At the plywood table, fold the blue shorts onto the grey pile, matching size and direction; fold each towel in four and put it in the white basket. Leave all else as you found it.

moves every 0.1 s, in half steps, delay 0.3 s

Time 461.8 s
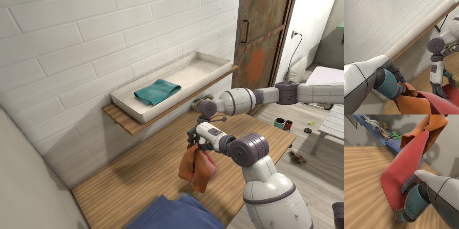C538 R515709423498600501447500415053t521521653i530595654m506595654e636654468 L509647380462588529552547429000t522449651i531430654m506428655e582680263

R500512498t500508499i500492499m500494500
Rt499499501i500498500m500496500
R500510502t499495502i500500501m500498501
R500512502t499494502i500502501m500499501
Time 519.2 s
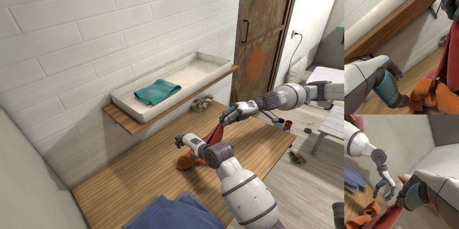C538 R545659426421562495444425465000t521550654i531563655m507562654e699673493 L497683404469591529555542428060t521482653i530402655m506401654e581684276

R501470512475508485500
R501470512475508485500
R501468512476508483500
R501468514476508483500
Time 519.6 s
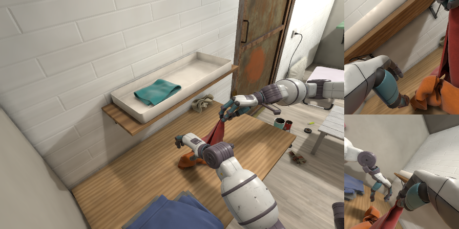C538 R545653428428568488434427481000t521550654i531563655m507562654e696670494 L497683404469591529555542428060t521482653i530402655m506401654e581684276

R501470514476508483500
R501468514475510485500
R501466514483514490500e486490501
R503468512490516497500
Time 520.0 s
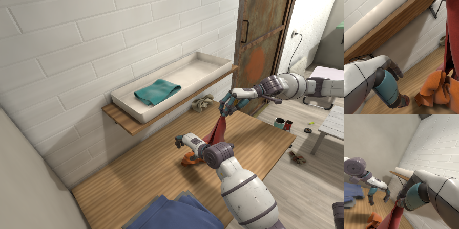C538 R545647430435573479426433497000t521550654i531563655m507562654e694667495 L497683404469591529555542428060t521482653i530402655m506401654e581684276

R503466510496518502500
R505468509498518504500
R503468510500518504500
R503468510500518504500
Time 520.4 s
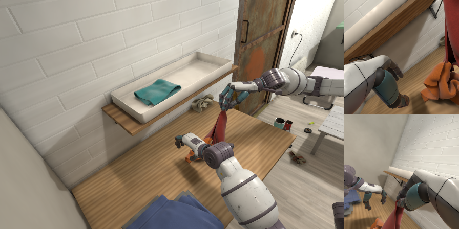C538 R546641433437574477423438512000t521550654i531563655m507562654e691665495 L497683404469591529555542428060t521482653i530402655m506401654e581684276

R503468510500518504500
R503468510500518504500
R503468510500518502500
R503470508498518502500e476496496
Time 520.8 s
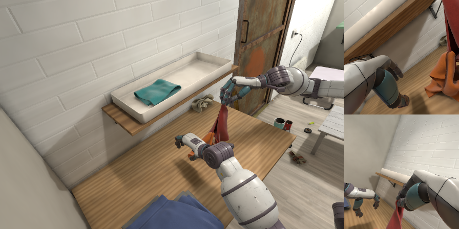C538 R546634435433572485426436522000t521550654i531563655m507562654e688668493 L497683404469591529555542428060t521482653i530402655m506401654e581684275

R503472508498516502500e478496496
R503474508500516502500e477498494
R503472508500516504500
R501472508500516504500
